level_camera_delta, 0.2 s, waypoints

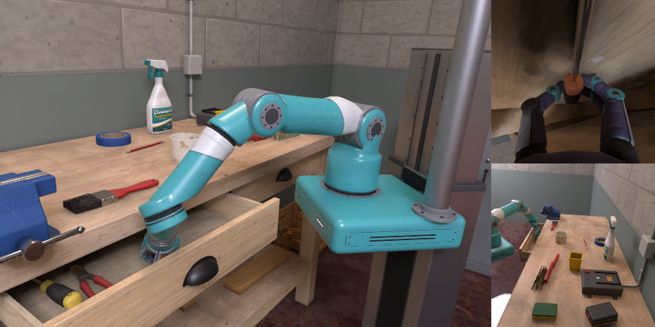R -174 476 770, -16 78 60, -99 -14 -8, 17, tips 0 -16 122, 10 15 123, -10 15 123. Camera 1214, 1 30 95, 100 -4 0

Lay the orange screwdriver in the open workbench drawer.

R504498501500504501485t500527485i500479491m500480491
